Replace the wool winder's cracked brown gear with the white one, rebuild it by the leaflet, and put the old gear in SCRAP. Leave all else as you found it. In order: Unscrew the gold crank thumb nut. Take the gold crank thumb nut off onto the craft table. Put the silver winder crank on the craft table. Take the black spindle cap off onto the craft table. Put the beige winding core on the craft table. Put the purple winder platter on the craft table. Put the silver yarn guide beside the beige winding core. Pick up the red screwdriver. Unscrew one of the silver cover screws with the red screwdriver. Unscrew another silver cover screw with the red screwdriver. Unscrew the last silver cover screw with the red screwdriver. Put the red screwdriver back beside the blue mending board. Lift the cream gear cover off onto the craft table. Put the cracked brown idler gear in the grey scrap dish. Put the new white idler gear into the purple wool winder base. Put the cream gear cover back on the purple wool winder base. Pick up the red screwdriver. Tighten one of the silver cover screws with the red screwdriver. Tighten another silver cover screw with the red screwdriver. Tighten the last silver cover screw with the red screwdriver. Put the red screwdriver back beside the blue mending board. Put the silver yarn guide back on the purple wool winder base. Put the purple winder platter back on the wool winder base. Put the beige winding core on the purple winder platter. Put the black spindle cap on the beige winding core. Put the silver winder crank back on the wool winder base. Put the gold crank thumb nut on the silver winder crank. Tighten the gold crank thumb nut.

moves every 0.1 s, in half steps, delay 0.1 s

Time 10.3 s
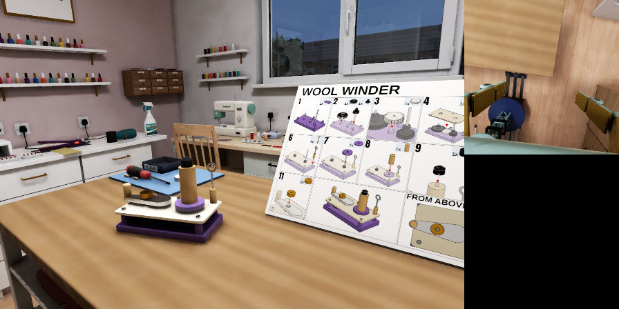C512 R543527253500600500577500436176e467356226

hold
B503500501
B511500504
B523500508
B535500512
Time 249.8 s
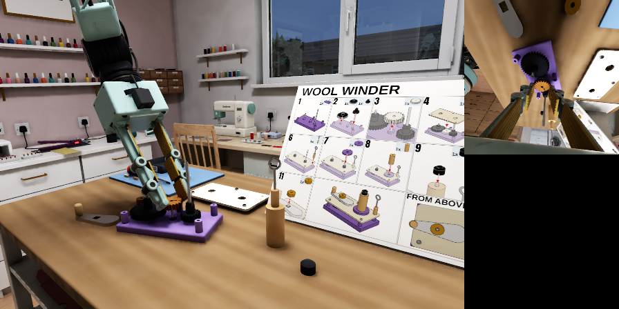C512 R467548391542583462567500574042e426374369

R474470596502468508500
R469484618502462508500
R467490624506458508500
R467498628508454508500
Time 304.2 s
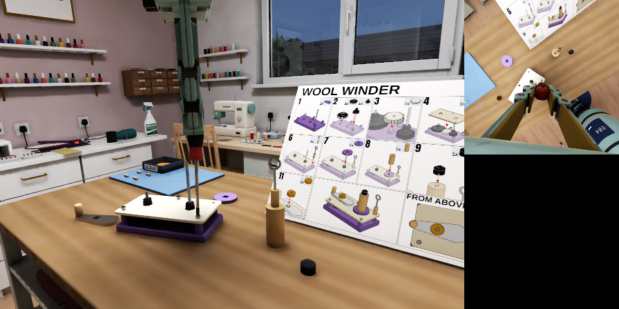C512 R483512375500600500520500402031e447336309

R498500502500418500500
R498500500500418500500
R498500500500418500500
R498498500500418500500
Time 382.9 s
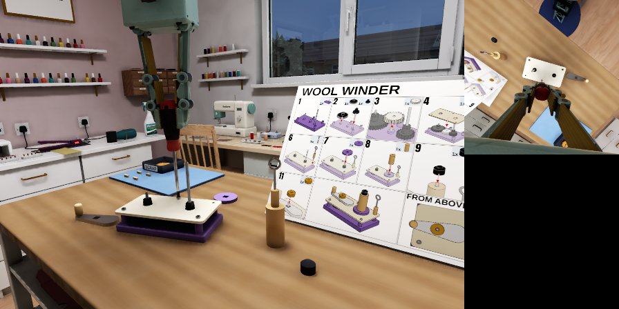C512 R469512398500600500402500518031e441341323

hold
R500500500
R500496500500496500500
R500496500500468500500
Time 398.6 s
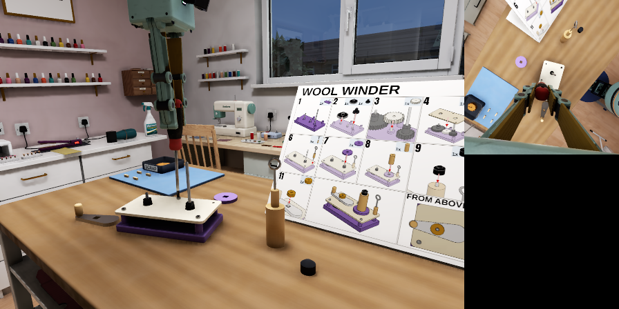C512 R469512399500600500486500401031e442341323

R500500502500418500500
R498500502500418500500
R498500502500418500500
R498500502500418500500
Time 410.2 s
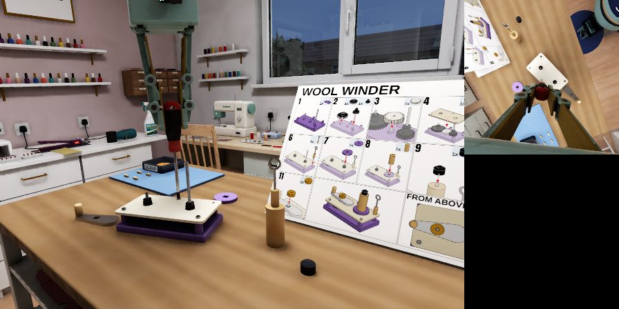C512 R469513398500600500407500462031e441341323

R502500502498416500500
R500500502500418500500
R500500502500418500500
R500500500500416500500
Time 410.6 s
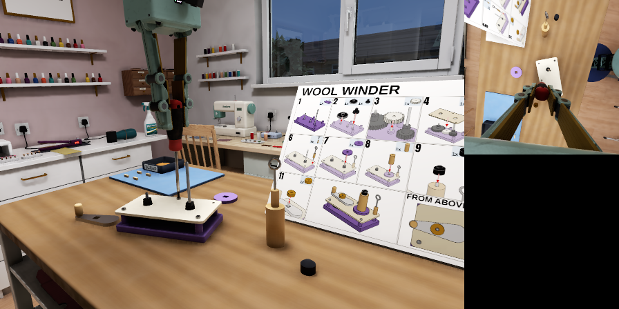C512 R469512399500600500446500416031e442341324

R500500502500416500500
R500500502500416500500
R500500502500416500500
R498498502500418500500
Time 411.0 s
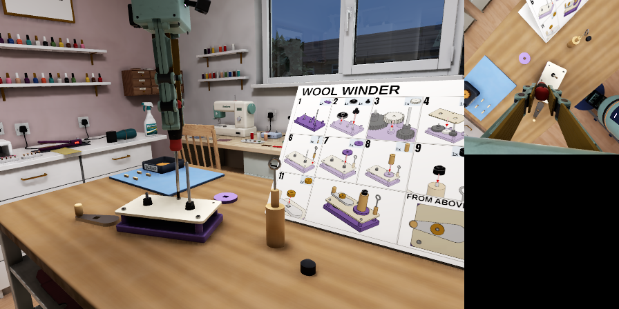C512 R469512399500600500505500400031e442341324

R498490502498444500500
R496482506498474498500
R485482525494476494500
R471490552487458489500
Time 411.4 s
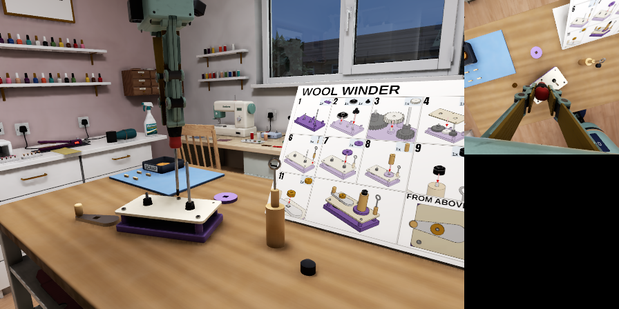C512 R469511400500600500546499411031e441341323

R456504577479440485500
R447516591473428482500
R444526599471420484500
R442532602467420486500
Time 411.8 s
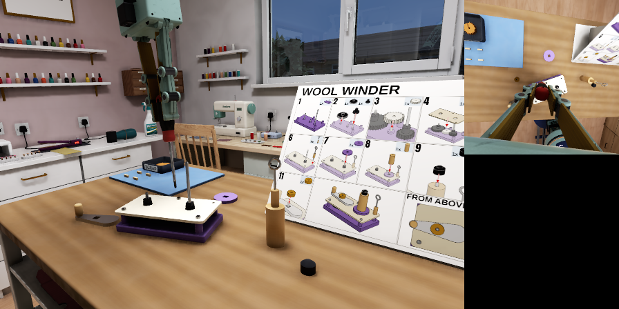C512 R461510414511599488576484437031e433348338

R444534597465424490500
R444534597463426492500
R447534593462428496500
R449536589460432498500
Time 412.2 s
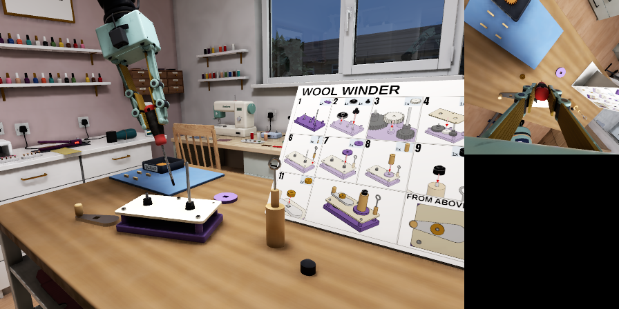C512 R449516434529592473595469494031e420367363

R453536583460438498500
R454536579460444500500
R456534577460448502500
R460534570460452502500
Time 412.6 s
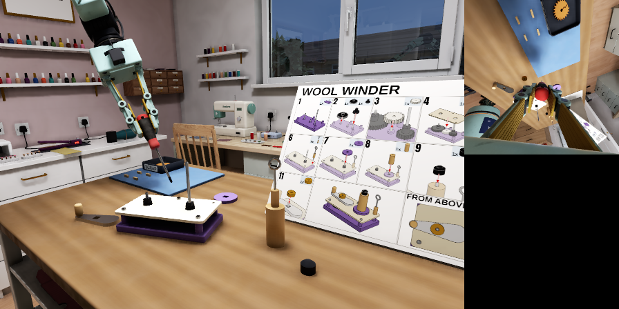C512 R439523452542583462586477545031e408392383

R462534564462456502500
R471532552470464502500
R480526535478476501500
R491514519488486501500
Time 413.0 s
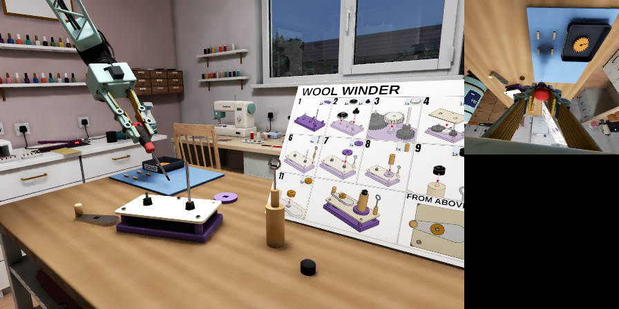C512 R431529466551573455569496572031e399418397

hold
R498500500
hold
hold
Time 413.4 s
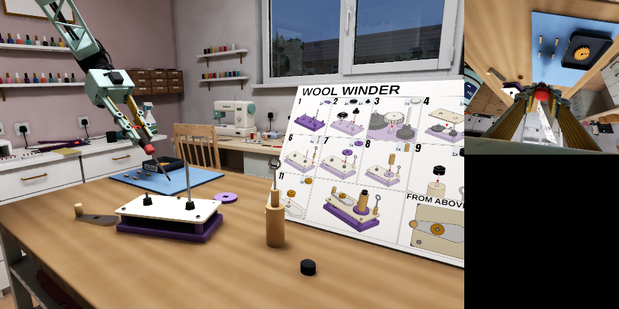C512 R430531468554571454564500577031e397424399

hold
hold
R500516502
R498530504
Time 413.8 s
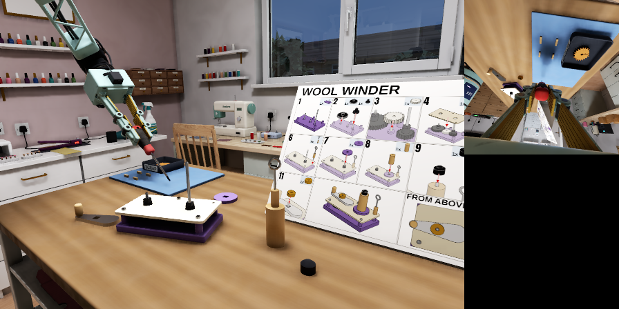C512 R430531468554571455564500577031e397424399

R489544513500498498500
R477548519
R471556524
R475560521
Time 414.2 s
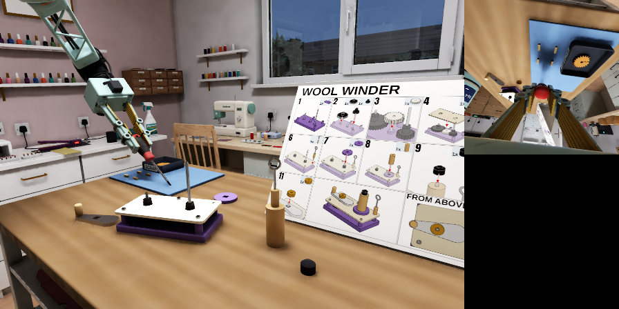C512 R427539470555570454564500577031e395432401

R479560517
R485558513
R488548509
R492536506
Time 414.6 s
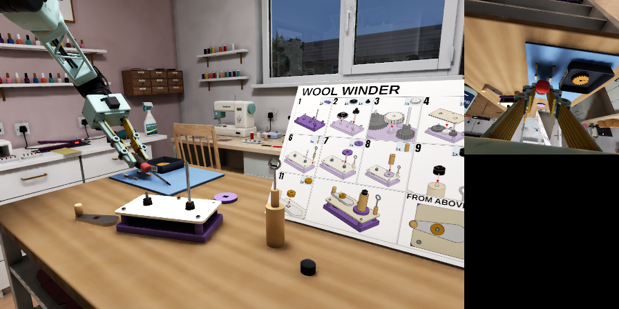C512 R423551474555570454564500577031e392446405

R496526504
R498522504
R498514502
R500506502
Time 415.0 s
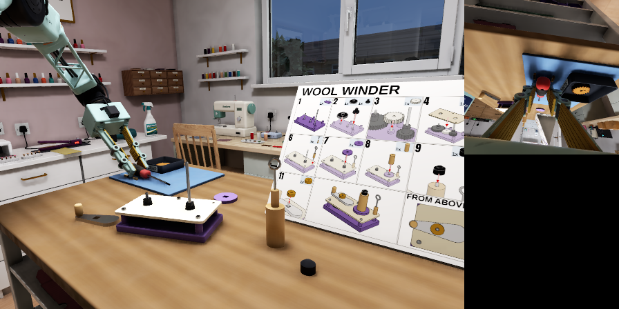C512 R422557475555570454564500577031e391452406

R500502500
hold
R500502500500500502517
hold
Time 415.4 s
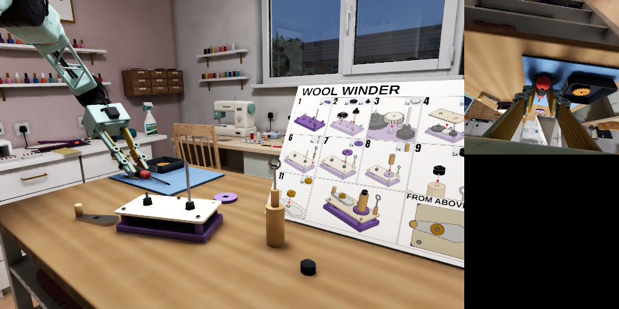C512 R422557475555570455564500577031e391452406

hold
R500502500
hold
hold
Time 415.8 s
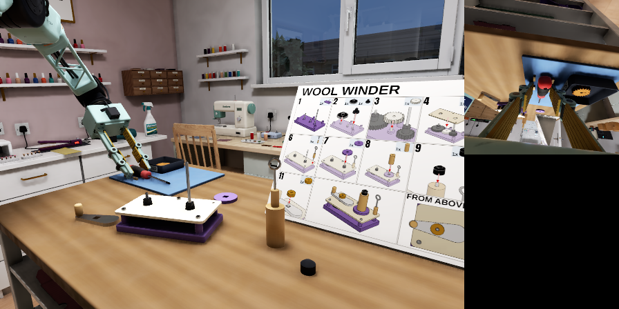C512 R422558475555570455564500577048e391452406

hold
hold
R509486489506504500500
R521470479512510497500
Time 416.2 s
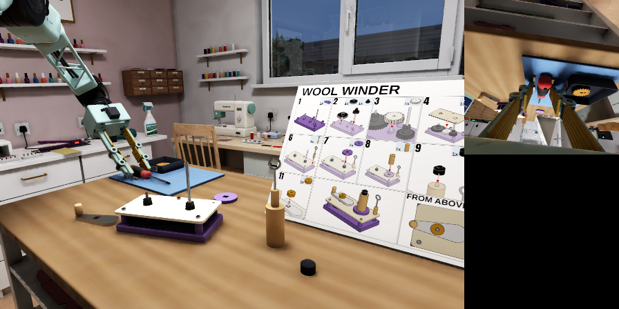C512 R422558475555571455564500577048e391451406

R536458462520520495500
R543460451526526494500
R553458439530532496500
R560456432532536496500
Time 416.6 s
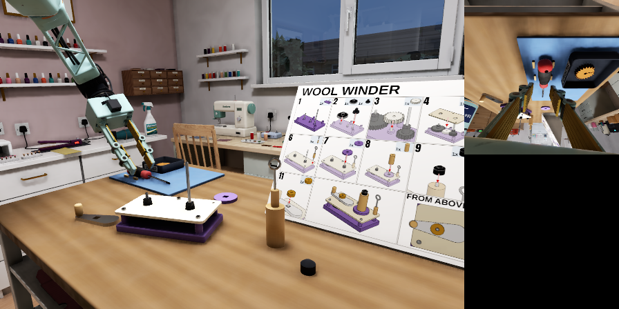C512 R428551468553573458572487568048e396431401

R564460428534540496482
R571460420536546496500
R577458413538550496500
R581458411536552496500
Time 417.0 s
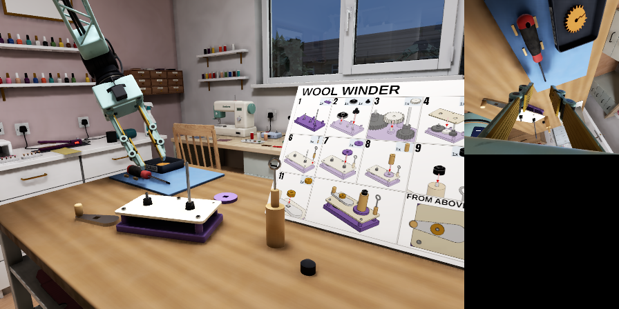C512 R442543452546581464586469540045e407403390

R579460409536554498500
R581462411534556500500
R583462409532558500500
R581464409530558500500
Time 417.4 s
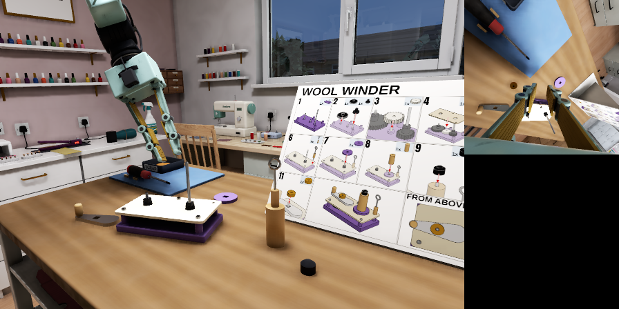C512 R459535433536589472592461496030e422378372

R581466409528558500500
R583468407526558502500
R583470409524560505500
R581470409522560505500
